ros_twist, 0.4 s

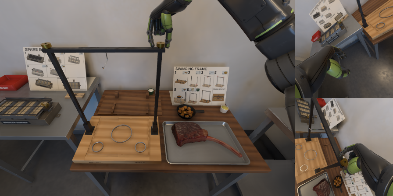R 554 -41 1300, 1 -1 -100, 77 63 0, 14, tips -1 26 124, 31 65 125, 7 44 70, -10 42 61, -21 41 56. L 180 579 1024, -2 -1 -100, -100 -9 2, 42, tips 15 -18 124, 24 -75 125, 7 -76 125, -10 -40 66, -22 -39 60. Base. Head 0 41. Camera 106 2 1436, 76 0 -65, 0 -100 0

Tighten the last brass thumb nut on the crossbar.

right_twist: {linear: {x: -0.001, y: 0.000, z: 0.000}, angular: {x: 0.00, y: 0.00, z: 0.00}}
right_gripper: {position: 0.000}
right_thumb: {thumb_x: 0.026, thumb_y: 0.024, thumb_z: -0.001}
right_index: {index_x: -0.016, index_y: -0.027, index_z: -0.005}
right_middle: {middle_x: 0.000, middle_y: 0.000, middle_z: 0.000}
right_ring: {ring_x: 0.000, ring_y: 0.000, ring_z: 0.000}
right_little: {little_x: 0.000, little_y: 0.000, little_z: 0.000}
left_twist: {linear: {x: -0.001, y: 0.000, z: 0.000}, angular: {x: 0.00, y: 0.00, z: 0.00}}
left_gripper: {position: 0.042}
left_thumb: {thumb_x: 0.000, thumb_y: 0.000, thumb_z: 0.000}
left_index: {index_x: 0.000, index_y: 0.000, index_z: 0.000}
left_middle: {middle_x: 0.000, middle_y: 0.000, middle_z: 0.000}
left_ring: {ring_x: 0.000, ring_y: 0.000, ring_z: 0.000}
left_little: {little_x: 0.000, little_y: 0.000, little_z: 0.000}
cmd_vel: {linear: {x: 0.000, y: 0.000}, angular: {z: 0.000}}
head: {pan: 0.00, tilt: 0.00}
